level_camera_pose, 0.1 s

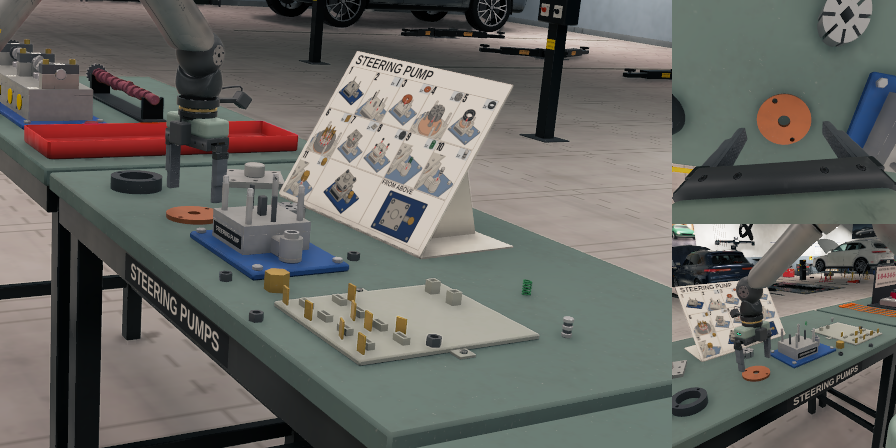R -204 417 1776, 0 100 0, 70 0 -71, 108. Base. Camera 460, 2 25 97, 100 -7 0
R449604694500600500570500429108 B500500500

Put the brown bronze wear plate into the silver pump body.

R449609694
